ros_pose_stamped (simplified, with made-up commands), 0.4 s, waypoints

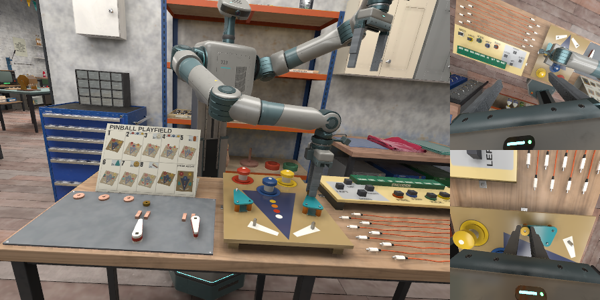R 657 55 88, 0 0 -100, 84 -54 0, 24. L 632 232 532, 0 0 -100, 0 -100 0, 128. Base. Camera 1130 -598 452, -82 48 -30, 48 87 7
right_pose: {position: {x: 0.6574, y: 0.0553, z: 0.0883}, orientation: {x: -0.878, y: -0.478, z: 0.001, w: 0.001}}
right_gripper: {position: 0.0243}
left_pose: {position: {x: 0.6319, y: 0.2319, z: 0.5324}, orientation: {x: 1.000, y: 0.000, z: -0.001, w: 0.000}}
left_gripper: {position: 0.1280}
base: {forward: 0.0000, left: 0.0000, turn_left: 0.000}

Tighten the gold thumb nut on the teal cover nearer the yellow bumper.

right_pose: {position: {x: 0.6567, y: 0.0553, z: 0.0882}, orientation: {x: -0.977, y: -0.215, z: 0.004, w: 0.001}}
right_gripper: {position: 0.0004}
left_pose: {position: {x: 0.6315, y: 0.2318, z: 0.5326}, orientation: {x: 1.000, y: 0.000, z: 0.000, w: 0.000}}
base: {forward: -0.0002, left: -0.0001, turn_left: 0.000}
